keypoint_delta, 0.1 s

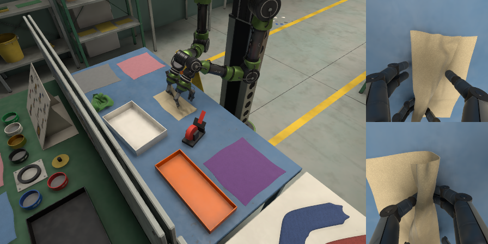R -85 926 1150, 0 100 0, 80 0 60, 11, tips 0 -14 143, 12 14 145, -12 14 145. L -21 904 1042, 0 100 0, -80 0 -60, 72, tips 0 45 145, 12 -44 147, -12 -44 147. Base. Camera 944, -2 72 69, 100 3 0

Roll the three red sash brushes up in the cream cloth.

R500500500508500506491500494t500505498i500497499m500496499 L499507500496500497503500502t500500500i500500500m500500500 B500500500
